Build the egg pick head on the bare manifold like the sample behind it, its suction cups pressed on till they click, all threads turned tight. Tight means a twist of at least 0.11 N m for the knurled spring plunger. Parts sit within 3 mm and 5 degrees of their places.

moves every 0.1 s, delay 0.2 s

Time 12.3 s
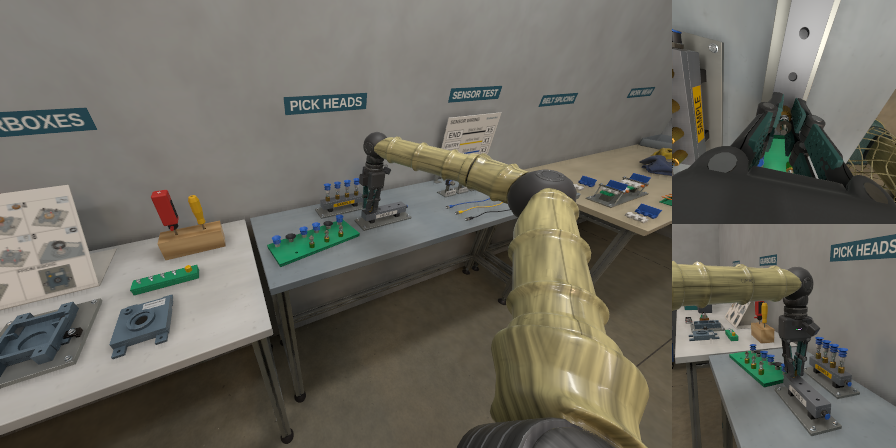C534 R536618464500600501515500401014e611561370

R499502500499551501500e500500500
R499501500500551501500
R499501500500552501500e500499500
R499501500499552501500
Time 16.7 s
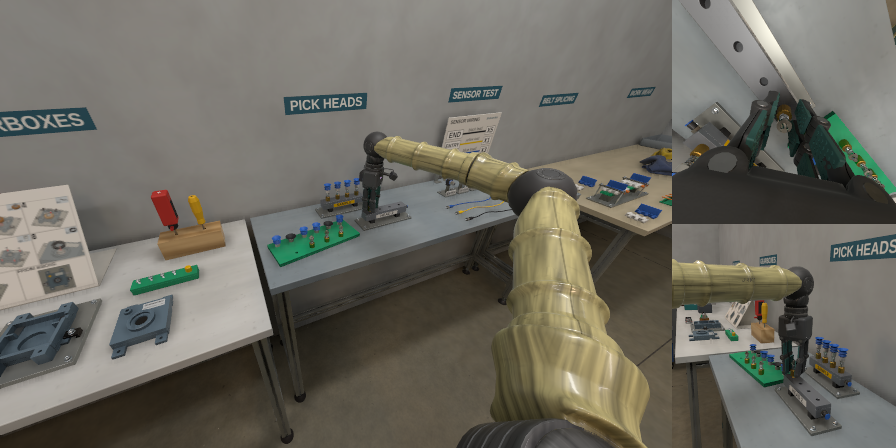C534 R536618464500600500470500404024e611561370

R499500499500449499500e500502500
R499499499501449500500
R501499499501449500500e501505501
R500498500500449500500
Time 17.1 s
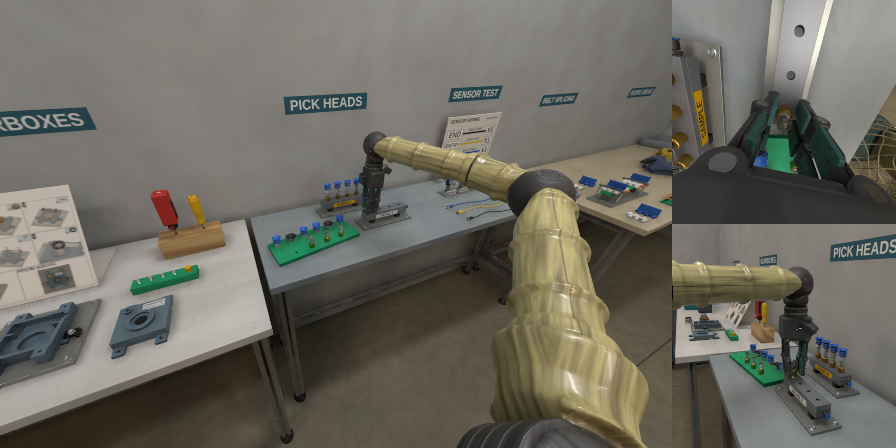C534 R536618464500600500537500407024e611561370

R499500500500449499500
R499500500501449500500e500503501
R499499499501449500500
R500499499501450500500
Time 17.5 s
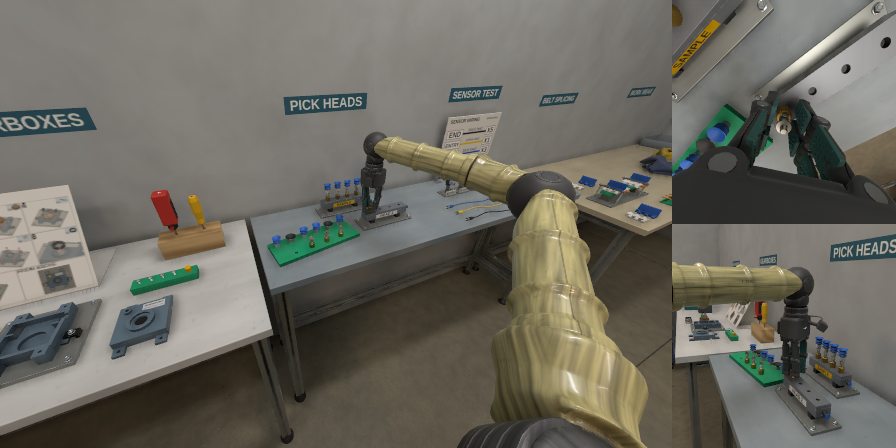C534 R536618464500600500595500468024e611563370

R499499499500457500476e500501500
R499499499500476500500
hold
hold
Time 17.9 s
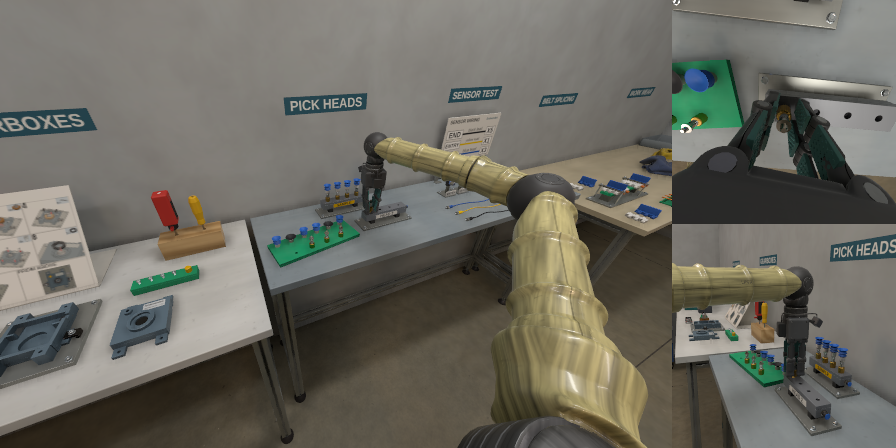C534 R536618464499600500597500526015e611564370

R499499499500508499500
R499499499500528500500
R500499499500544500500e500500500
R500499499500550500500
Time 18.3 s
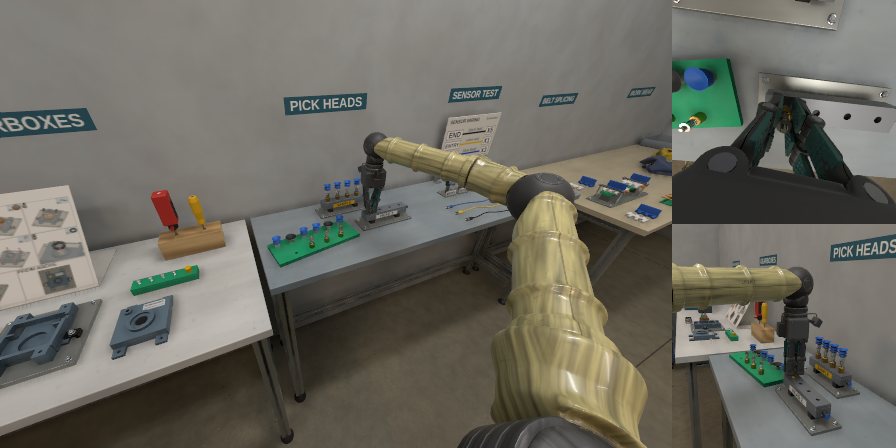C534 R536618464500600500599500516014e611563370

R500499499500551501500
R499499499499551500500e499498500
R499499499499551500500
R499499499500551501500e500502501
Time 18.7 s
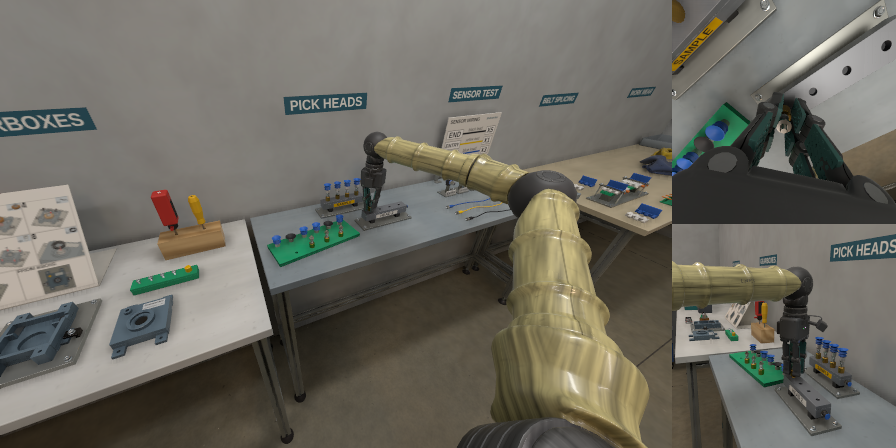C534 R536618464500600500583500444014e611562370

R500499499500551501500
R500499499500551501500
R500499499500550501500e500498500
R499499499499550501500
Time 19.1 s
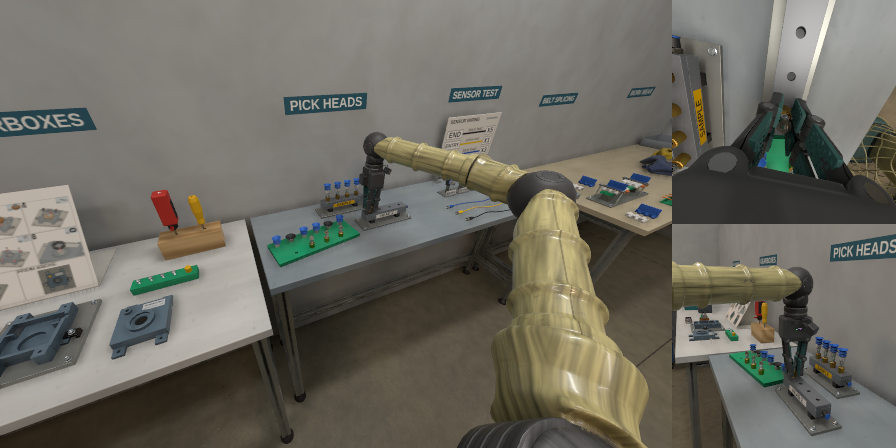C534 R536618464500600500520500402014e611562370

R500499499499551501500e500499500
R500499499500551500500
R500499499499551500500e500500500
R499499499499551501500
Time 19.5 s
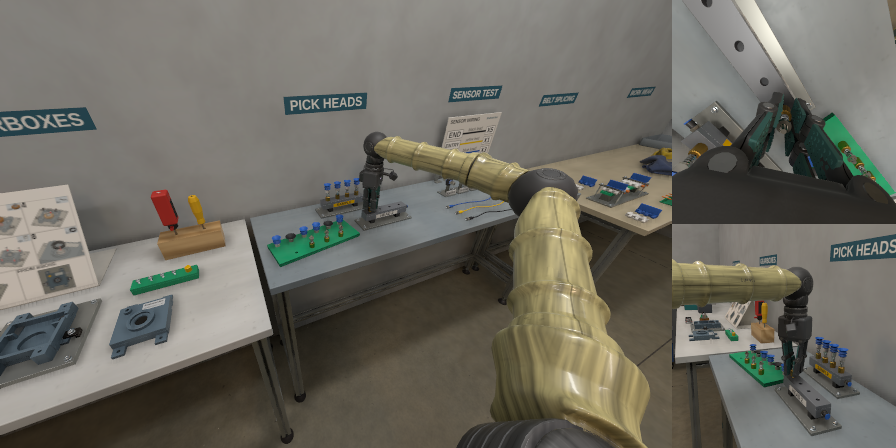C534 R536618464500600501439501421014e611560370

R499499499500551501500
R500499499500550501500e500499500
R500499499499551501500
R500499499499551501500e500500500
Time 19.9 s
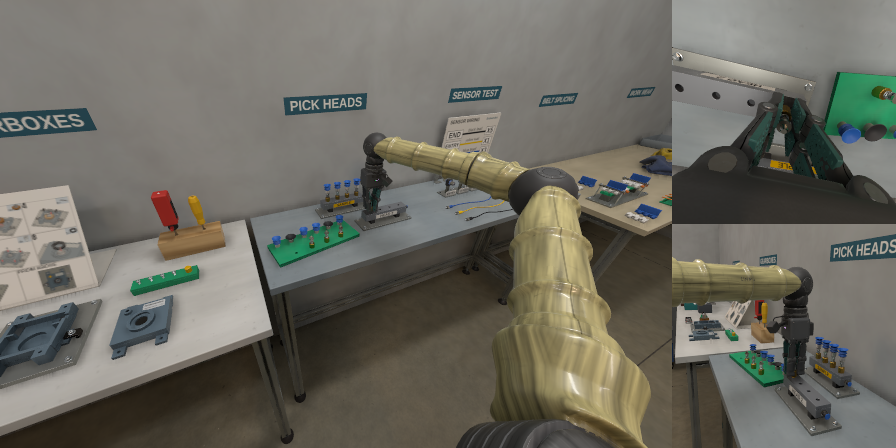C534 R536619464500600501403500476014e611560370

R499499499500551501500
R499499499500551501500e500498500
R500499499500551501500
R500499499500551501500e501500500
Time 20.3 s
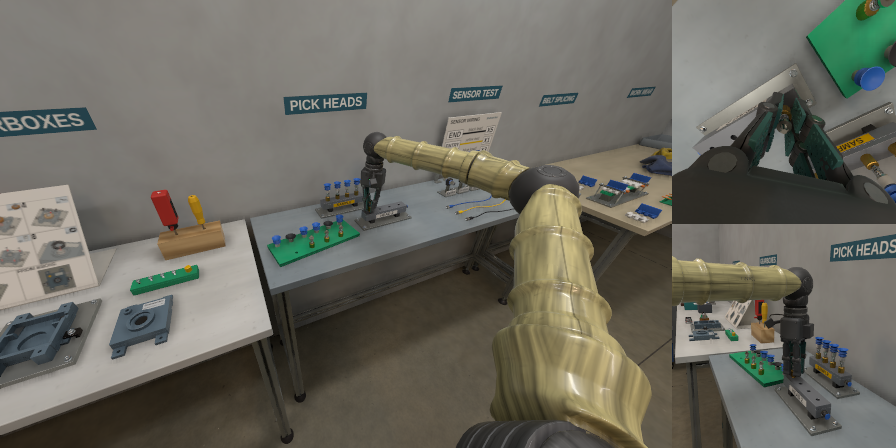C534 R536618464500600500414500551014e611559370

R500499499499551501500
R500499499500551501500e500498500
R500499499500550501500
R500499499500550501510e500498500
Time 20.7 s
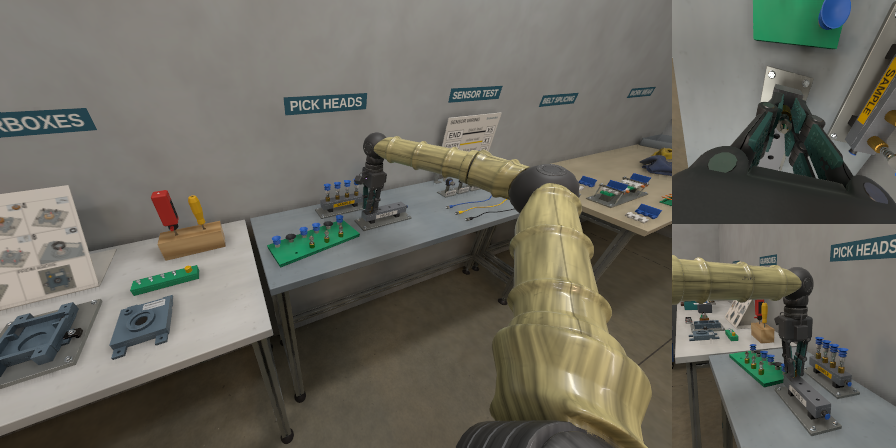C534 R536619464500600500474500597014e611558370

R500499499500536500500
R499499499500515500500
hold
hold
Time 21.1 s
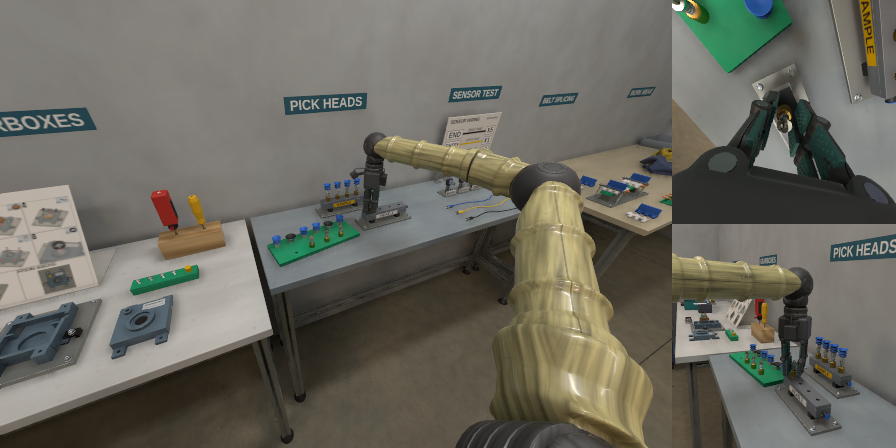C534 R536618464500600500534500594024e610557369

hold
R500499500500479500500e501504500
R500499500500457500500
R500500499500450500500
R499499499501449500500e501502500
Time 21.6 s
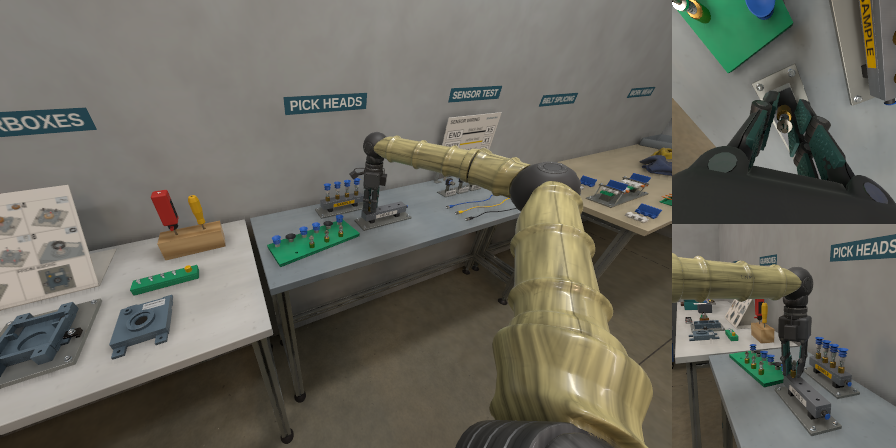C534 R536618464500600500522500598024e611558370

R499499499501449500500
R500500499500450499500e500504501
R499499500500449499500
R499500500500449500500e500503500
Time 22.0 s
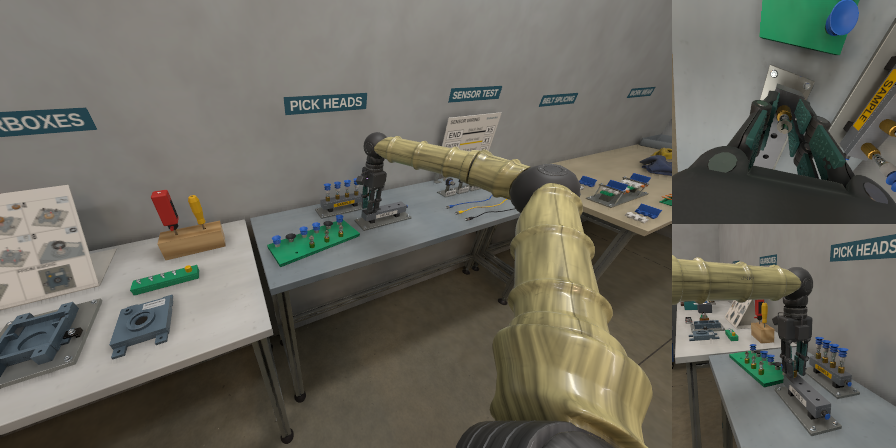C534 R536618464499600500448499585024e611558370

R499499499501449500500
R500499499501449500500e501503500
R500499500501449500500
R499500500500449499500e499503501
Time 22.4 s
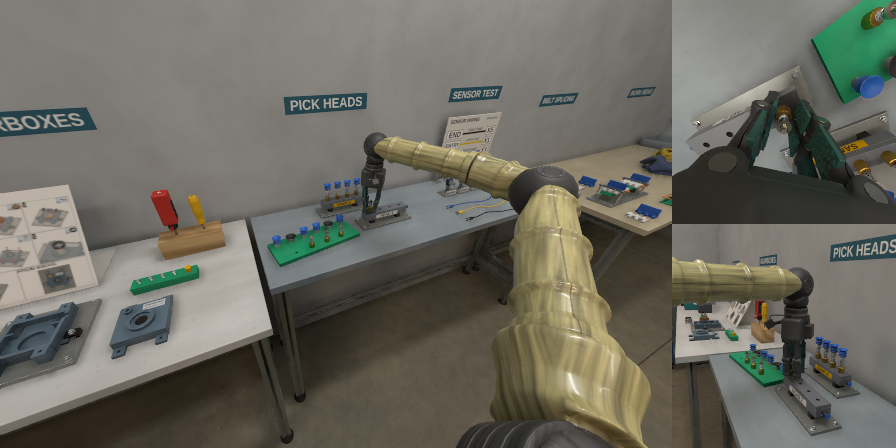C534 R536618464500600500403500525024e611559370

R499499499500449499500
R499499499501450500500
R500499499501450500500e501502500
R500499499500449499500
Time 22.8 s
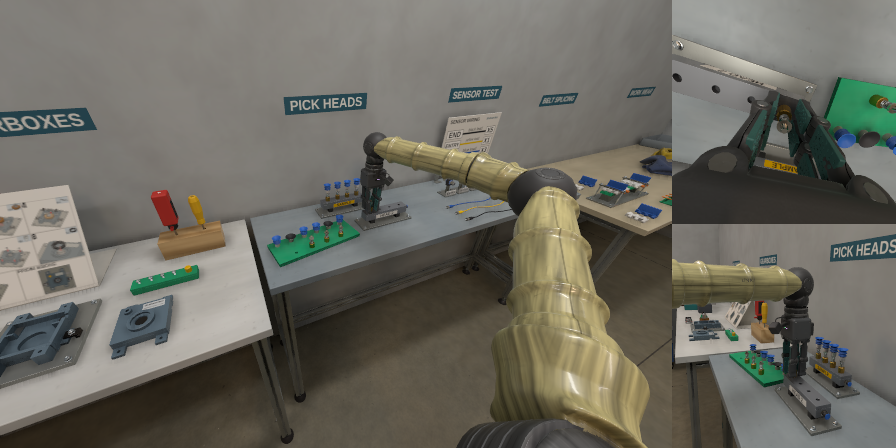C534 R536619464500600500418500442024e611560370

R499499500500449499500e499503501
R498499499501449500500
R500500499501449500500e501505501
R500499499500449500500
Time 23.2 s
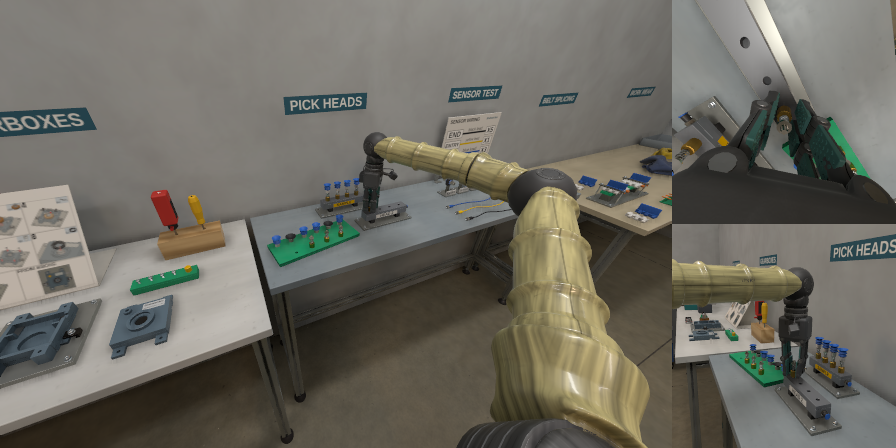C534 R536618464500600500482500402024e611561370

R499499500500449500500
R499499499501449499500e500501500
R500499499501450499500
R500499499500449500500e500502500
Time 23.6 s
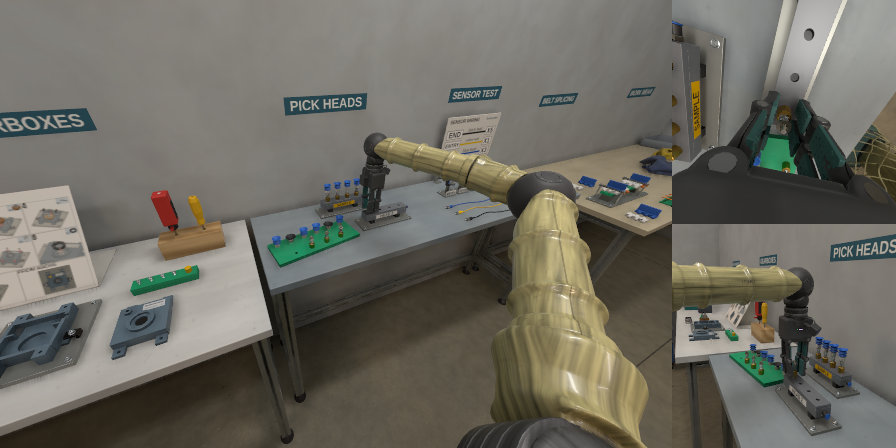C534 R536619464500600500556500417024e611562370

R499499500500449500500
R499500500501449500500e501503500
R499499499501449500500
R500499499500460499476
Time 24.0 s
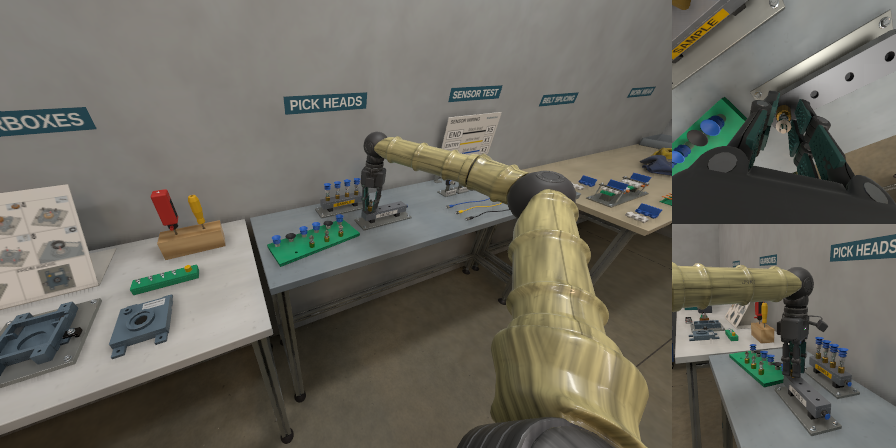C534 R536618464500600500595500470024e611562370

R499499499500480500500
R499499499500494500500
hold
R500500499500510500500e501504500
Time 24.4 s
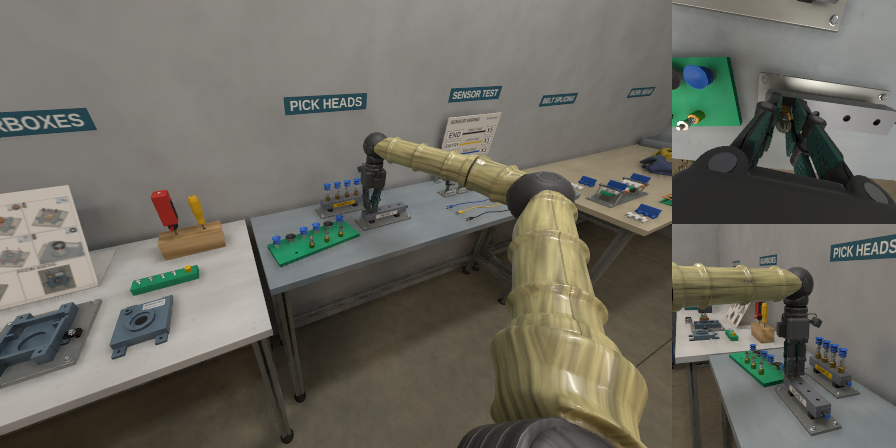C534 R536618464500600500597500526015e611563370

R499500499500531500500
R499500499500546500500
R499500499500550500500e500501500
R500500499499551501500
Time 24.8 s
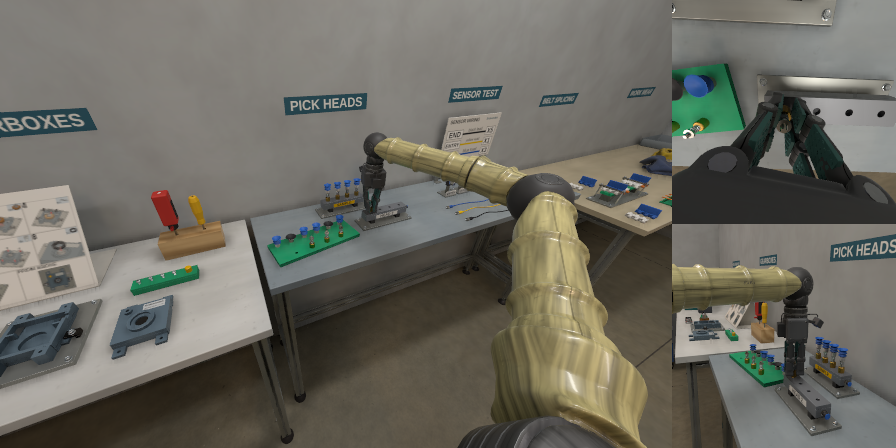C534 R536619464500600500600500497014e611563370

R500500499499551501500
R500500499500551500500e500499500
R499500499500551500500
R499500499499551500500
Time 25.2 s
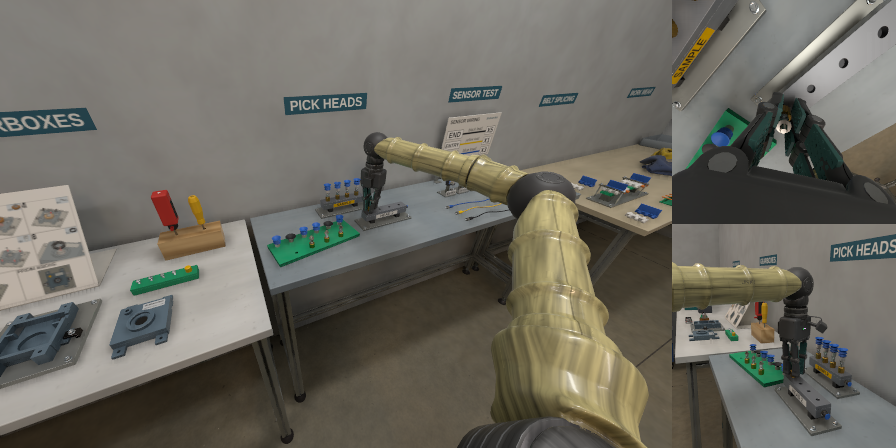C534 R536619464500600500569500428014e611563370

R499500499499551500500e499498500
R499500499500551501500
R500500499500551501500e500501501
R500500499499551501500
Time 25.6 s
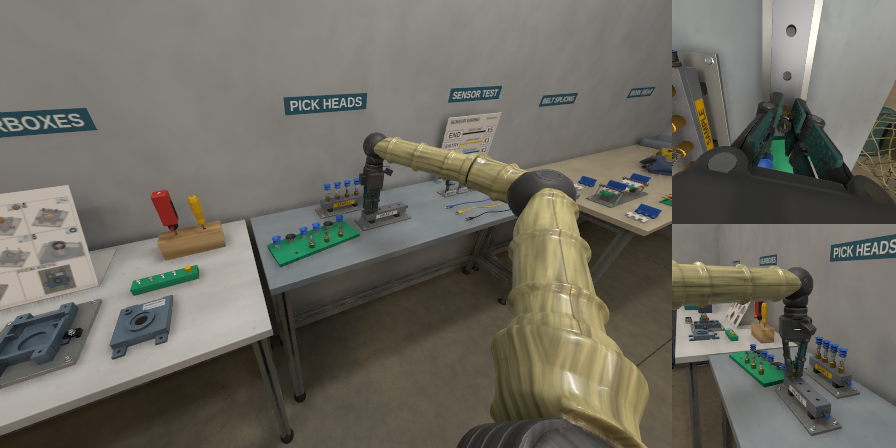C534 R536619464500600500509500400014e611562370

R500500499499551501500
R499500499499551501500e500500500
R499500499499550501500
R499500499499551501500
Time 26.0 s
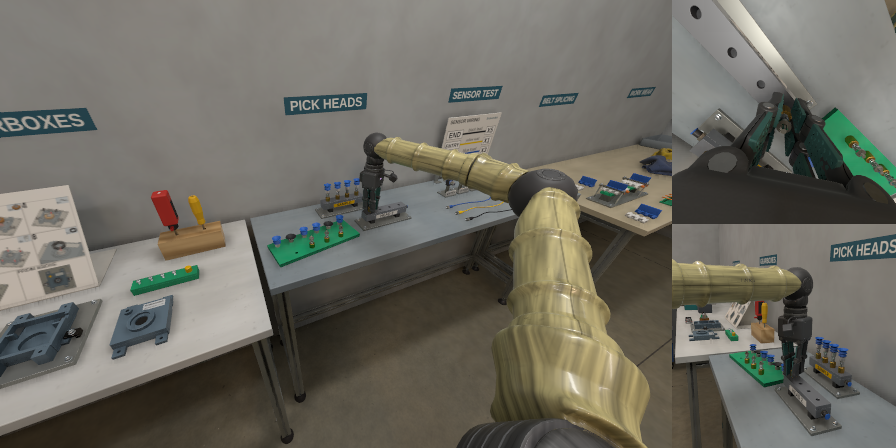C534 R536619464500600501437500422014e611561370

R499500499499552501500e500499500
R500500499500551501500
R500500499500550501500e500501501
R500500499499551501500
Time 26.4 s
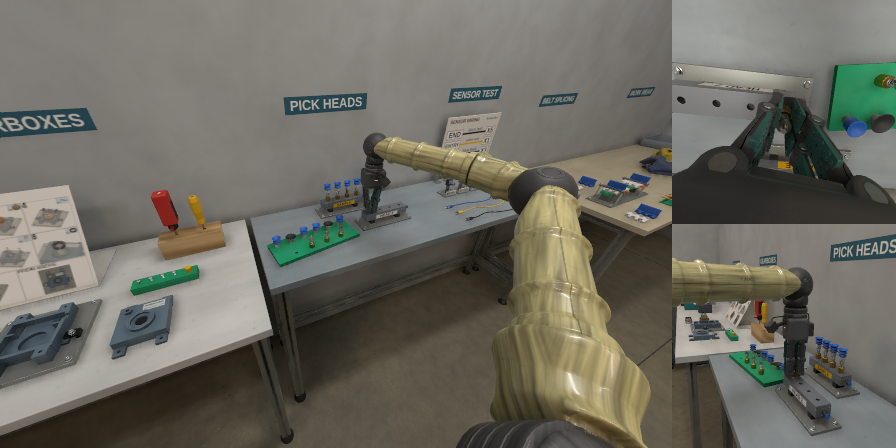C534 R536619464500600500401500488014e611560370

R499500499499551501500
R499500499500551501500e500499500
R500500499500551501500
R500500499499551501500
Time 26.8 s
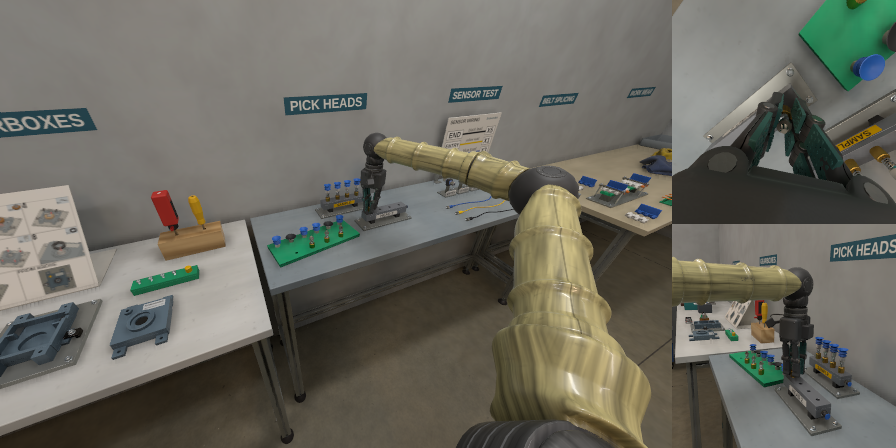C534 R536619464500600500420500560014e611559370

R500500499499550501500e500499500
R500500499500551500500
R500500499500549500510e500500500
R500500499499534501500
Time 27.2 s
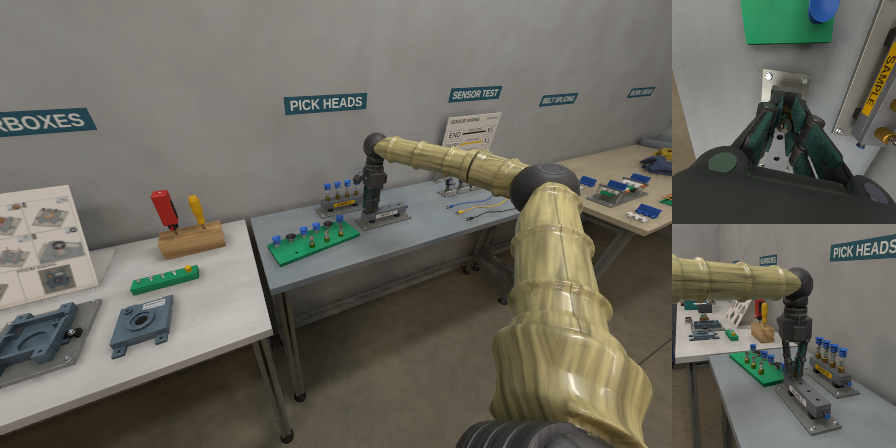C534 R536619464500600500485500599014e611558370

R500499499500514501500
hold
R499499500
hold
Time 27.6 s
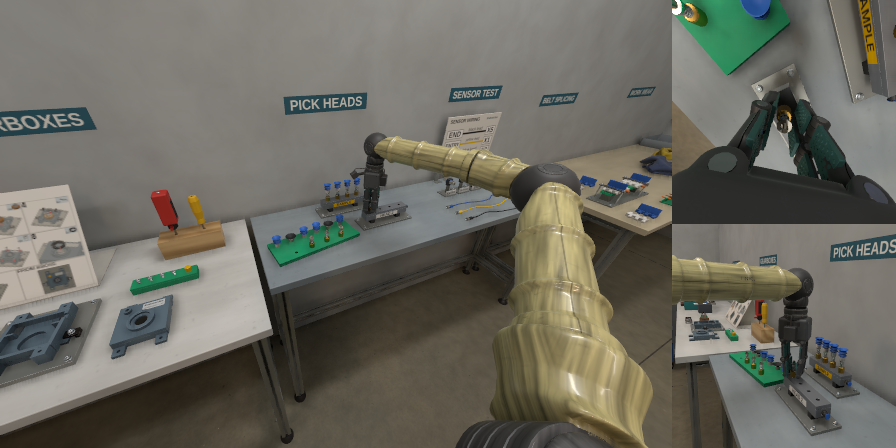C534 R536619464500600500534500594024e611558369

hold
hold
hold
R499499499500478499500
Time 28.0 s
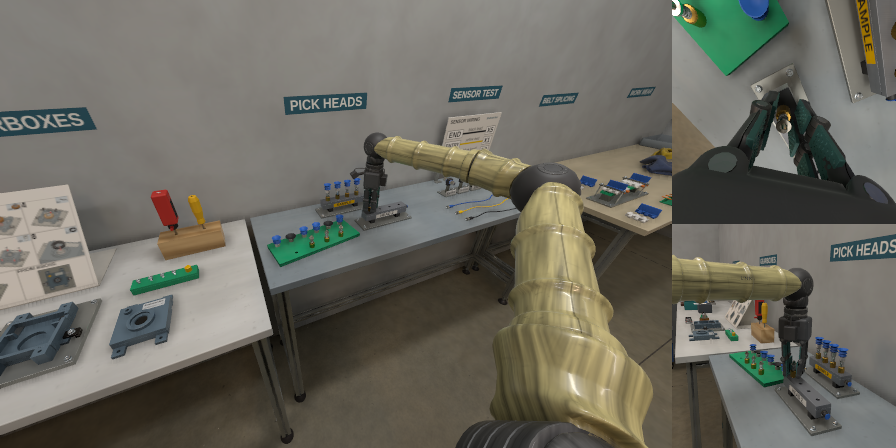C534 R536619464499600501534500594024e611558369

R499499499500457499500e499501501
R499499499500450500500
R500500499500449500500e501504500
R500499499501450500500
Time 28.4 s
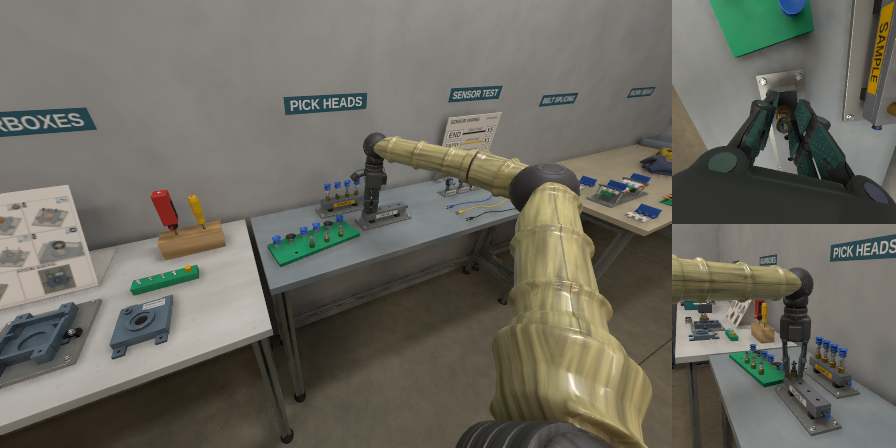C534 R536619464500600500493500600024e611558370

R499499499501449500500e501502500
R499498500500449499500
R500499500500449499500e499503501
R499499499501449500500
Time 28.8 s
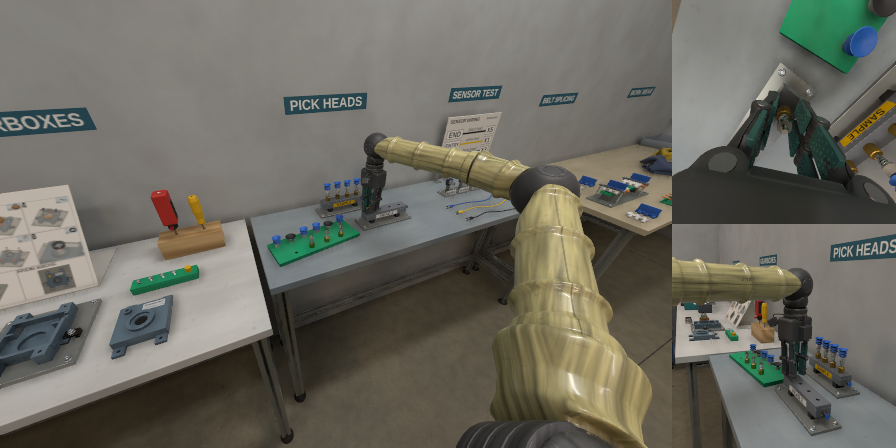C534 R536619464499600500426499567024e611559369

R500500499501449500500e501505501
R500499499500450499500
R499500500500450499500
R498499500501449500500e500501500
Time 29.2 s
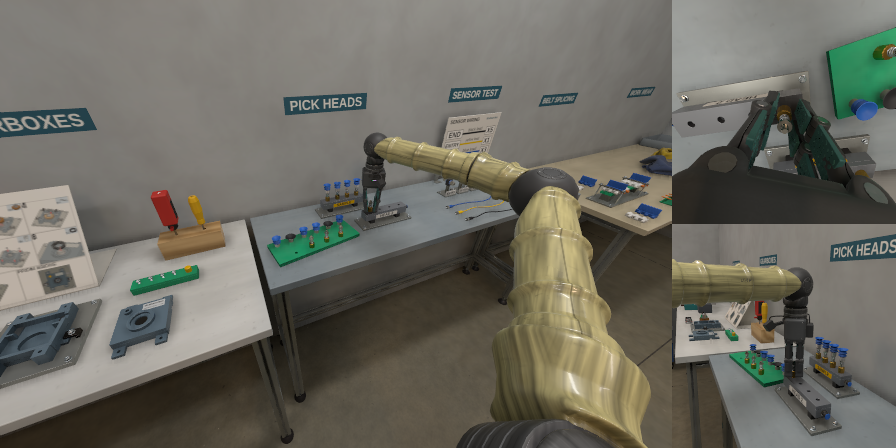C534 R536619464500600500400500496024e611560370

R499499499501449500500
R500499499500449500500e501504500
R499499499500449500500
R499500499501449499500e501504500
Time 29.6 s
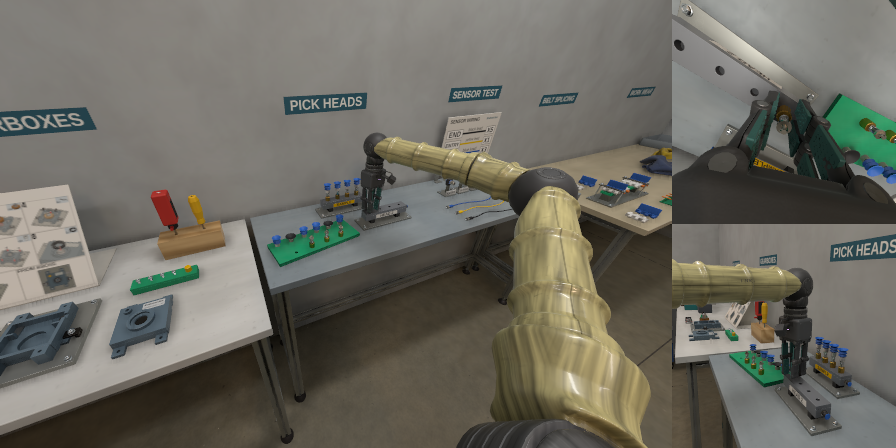C534 R536619464500600500431500428024e611560370

R500499499501449499500
R500499500500449500500
R499498500500449500500e500502500
R499499499501449499500
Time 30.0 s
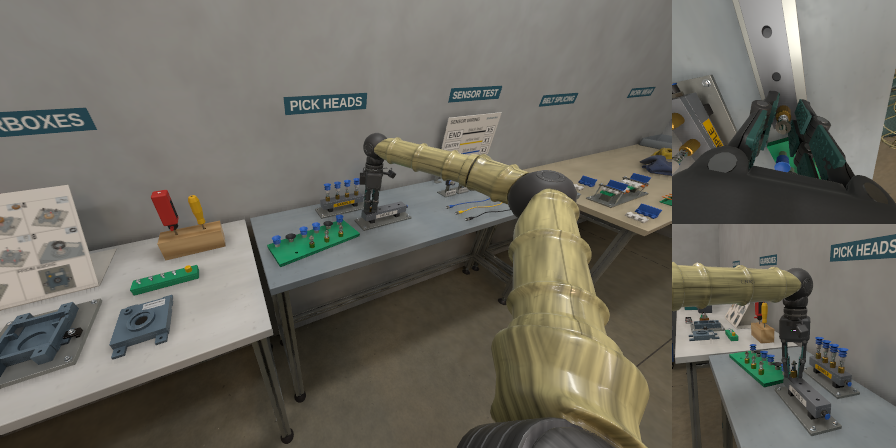C534 R536619464500600500511500401024e611562370

R500500499501450499500
R500499499500450500500e500504501
R499499499500449500500
R499500500500449500500
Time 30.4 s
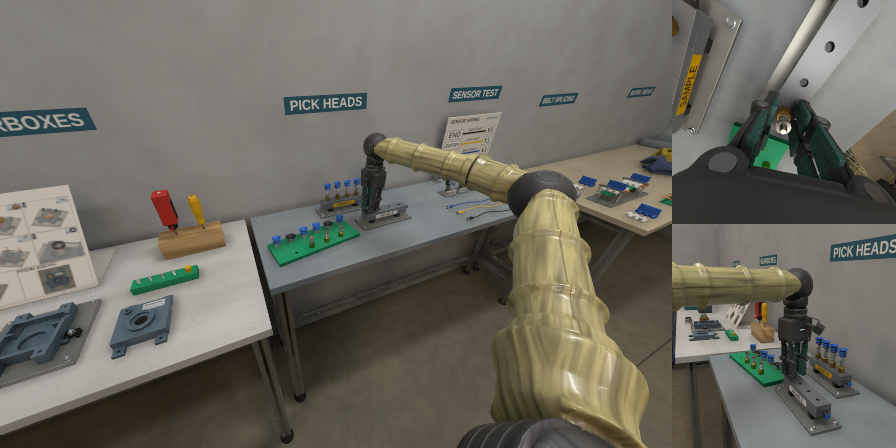C534 R536619464500600500577500436024e611563370

R499499500501449500500e500501500
R499499499501450500500
R500500499500459500476
R500499499500479500500
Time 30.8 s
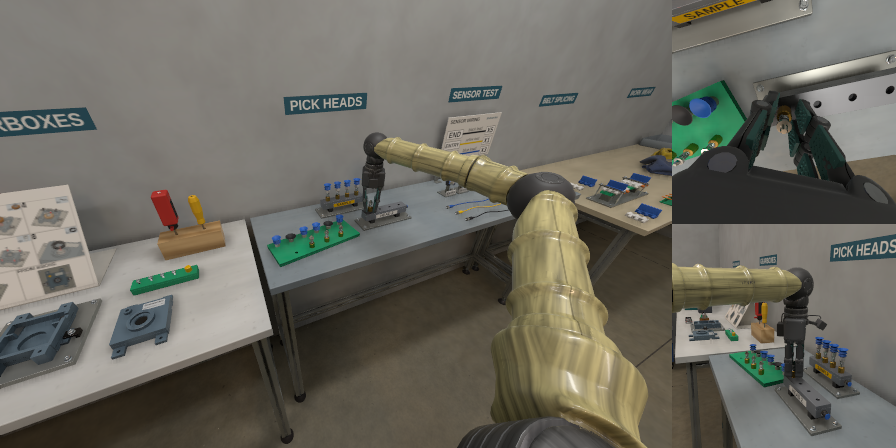C534 R536618464500600500600500499024e611563370

hold
hold
hold
hold
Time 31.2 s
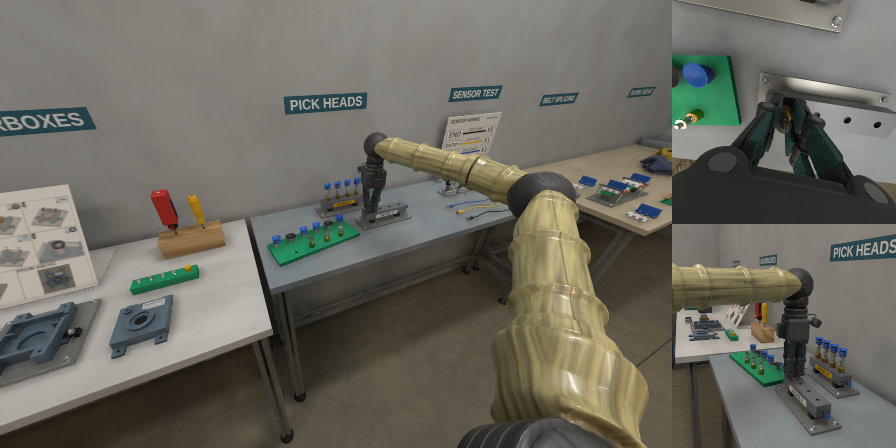C534 R536619464499600500596500526014e611563370

R499499499500510500500e500504501
R499499499500530500500
R499499499500545500500
R499499499500550500500e499500501
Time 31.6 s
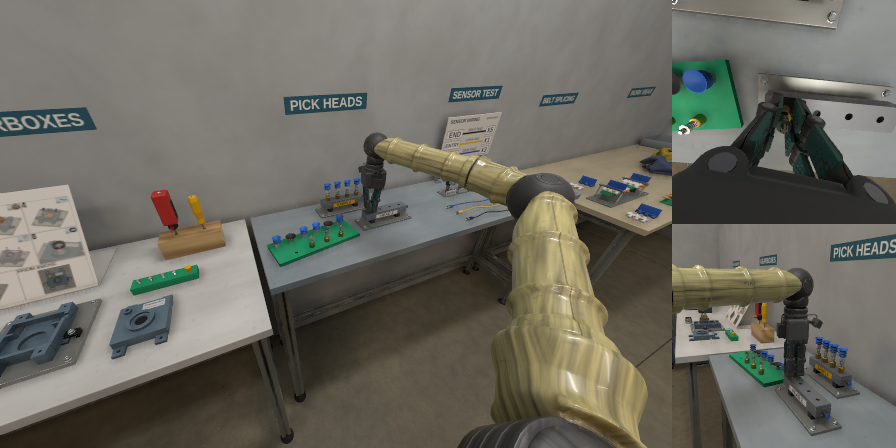C534 R536619464500600500599500514014e611564370

R500499499499550500500
R500499499499550500500
R500499499500551500500e500499500
R499499499500551500500
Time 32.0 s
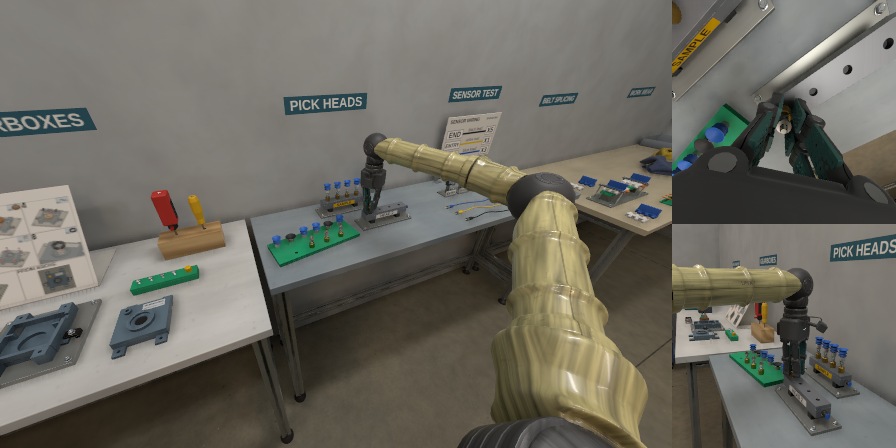C534 R536619464500600500576500435014e611562370

R500499499499551501500
R499499499499551501500e500500500
R500499499499551500500
R500499499500551500500
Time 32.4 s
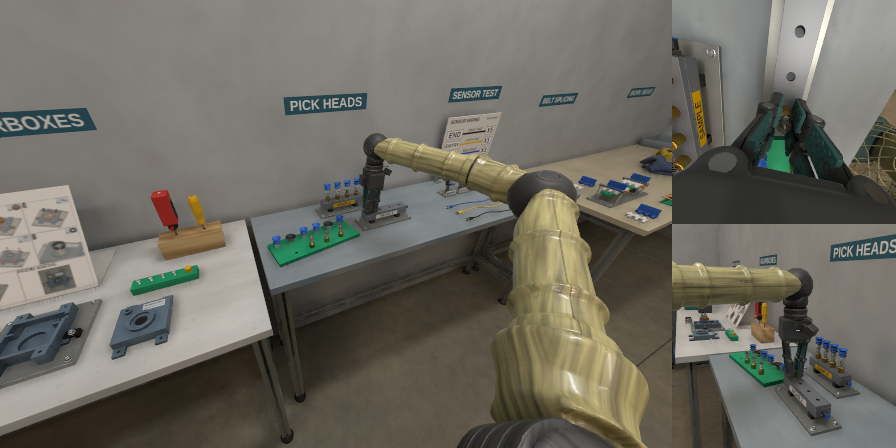C534 R536619464500600500519500402014e611562370

R499499499500551501500e500499500
R499499499499551501500
R500499499499550501500
R500499499499551501500e500499500
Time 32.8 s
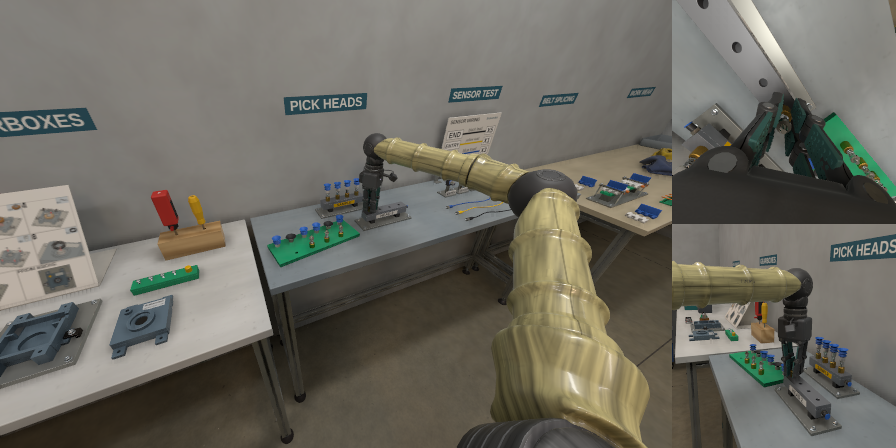C534 R536619464500600501445501417014e611561370

R500499499500551501500
R500499499500551501500e500501501
R499499499499551501500
R499499499499551501500
